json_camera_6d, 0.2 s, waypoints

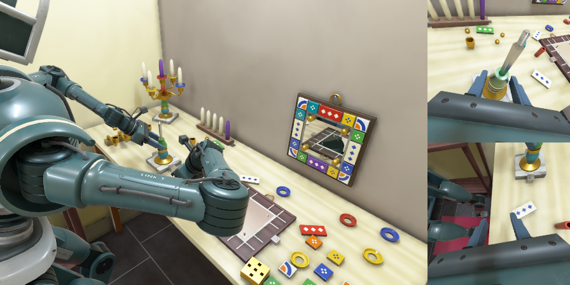R -122 123 916, -53 45 72, 58 -42 70, 49. L -218 5 1134, 75 47 47, 21 51 -83, 49. Base. Camera 707, 1 -85 -53
{"right": {"position": [-0.122, 0.123, 0.916], "rotation": [-0.618, -0.785, 0.040, 0.582, -0.422, 0.695], "gripper": 0.049}, "left": {"position": [-0.218, 0.005, 1.134], "rotation": [0.632, -0.721, -0.283, 0.209, 0.510, -0.834], "gripper": 0.049}, "base": [0.000, 0.000, 0.000]}

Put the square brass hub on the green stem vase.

{"right": {"position": [-0.103, 0.136, 0.899], "rotation": [-0.623, -0.780, 0.058, 0.589, -0.418, 0.692], "gripper": 0.049}, "left": {"position": [-0.235, -0.009, 1.126], "rotation": [0.644, -0.716, -0.271, 0.226, 0.516, -0.826], "gripper": 0.049}, "base": [0.000, 0.000, 0.000]}
